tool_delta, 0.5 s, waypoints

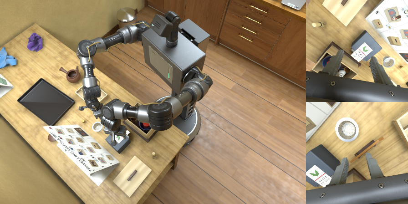R -408 1308 600, 0 100 0, -37 0 93, 40. L -250 1181 410, 0 100 -1, -98 0 18, 61. Base. Camera 1453, -4 88 47, 100 5 0

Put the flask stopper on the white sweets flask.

R637569572501500487500 L500500500500500500499 B500500500
